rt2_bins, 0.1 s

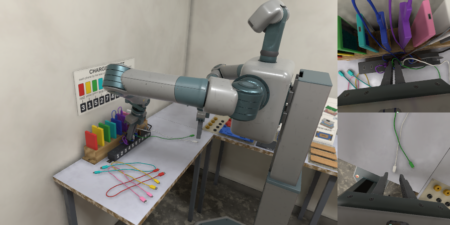R 358 -186 59, 0 0 -100, 29 -96 0, 42. L 662 93 72, 31 0 -95, 0 -100 0, 7. Base. Camera -51 961 733, 44 -80 -41, -86 -50 6

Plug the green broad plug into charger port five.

0 128 128 128 128 128 128 171 128 128 128 128 128 128 255 128 128 128
